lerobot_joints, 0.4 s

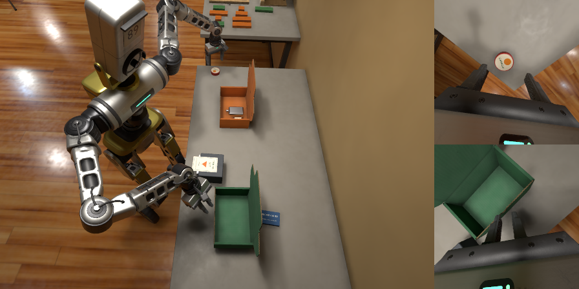R joints 89 37 -107 112 51 -70 87, 485 -121 138, 50 0 -87, 0 -100 0, 22. L joints 70 135 -113 90 108 -54 -80, -15 648 100, 0 0 -100, -44 -90 0, 82. Torso joints 438. Base. Camera 694 -381 1117, -30 45 -84, 82 57 1
{"right_j1.pos": 88.7, "right_j2.pos": 36.8, "right_j3.pos": -106.8, "right_j4.pos": 112.5, "right_j5.pos": 50.9, "right_j6.pos": -69.8, "right_j7.pos": 86.7, "right_grip.pos": 20, "left_j1.pos": 69.9, "left_j2.pos": 135.1, "left_j3.pos": -112.7, "left_j4.pos": 89.8, "left_j5.pos": 107.9, "left_j6.pos": -54.3, "left_j7.pos": -80.1, "left_grip.pos": 74, "t1.pos": 437.8, "forward.pos": 0.0, "left.pos": 0.0, "turn_left.pos": 0.0}

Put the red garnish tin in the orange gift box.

{"right_j1.pos": 88.7, "right_j2.pos": 36.7, "right_j3.pos": -106.8, "right_j4.pos": 112.5, "right_j5.pos": 50.9, "right_j6.pos": -69.8, "right_j7.pos": 86.7, "right_grip.pos": 20, "left_j1.pos": 72.2, "left_j2.pos": 133.1, "left_j3.pos": -116.2, "left_j4.pos": 87.2, "left_j5.pos": 107.6, "left_j6.pos": -52.6, "left_j7.pos": -80.7, "left_grip.pos": 74, "t1.pos": 437.8, "forward.pos": 0.0, "left.pos": 0.0, "turn_left.pos": 0.0}
